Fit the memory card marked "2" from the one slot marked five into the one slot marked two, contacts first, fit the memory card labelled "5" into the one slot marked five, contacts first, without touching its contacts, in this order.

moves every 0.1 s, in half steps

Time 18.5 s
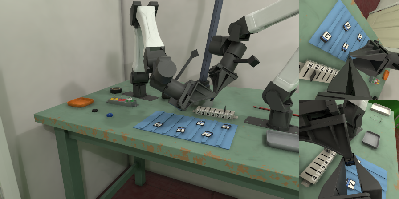C518 R554547415589544485503462407034 L552549416445579473417445508001

hold
hold
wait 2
R480482504498500501508 L517486508503502495500
R458472506 L531474520505508488500
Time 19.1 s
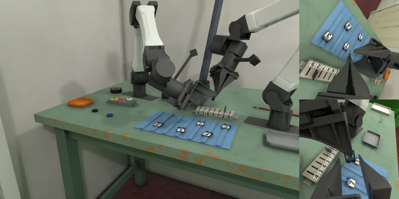C518 R552546416588545485504462407050 L554548417447580474416447508001

R450468508 L540482530509520474500
R456472507 L544504531510530464500
R473480506 L549516532512534455500
L549518532511536453500
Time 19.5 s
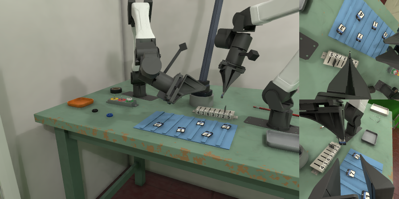C518 R545542417588545485504463407050 L562549423466593489408469523001

L547518534511536453500
L549520532511536453500
R499492498 L544530529510532457500
L534540525509526466500
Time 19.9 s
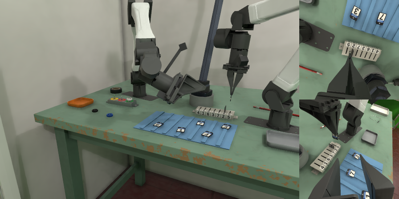C518 R545542417588545485504463407050 L571554430493600501410493543001

L521546515505516480500
L509544504
L502534499
L499524498499500498500
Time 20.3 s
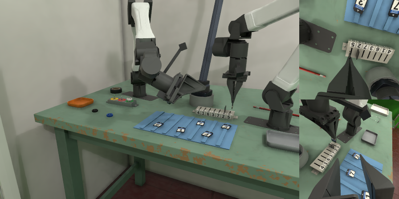C518 R545542417588545485504463407050 L573561431499600503412498548001

L500514500
L502508499
hold
hold
L496504499500500500500
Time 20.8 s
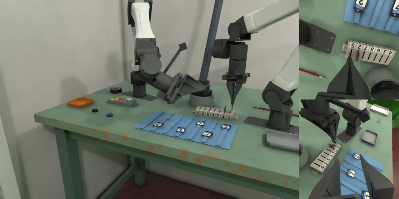C518 R545542417588545485504463407050 L573562431499600502412498548001

L492506500499500502500
L492506502
L494506502501498502500
L496504501
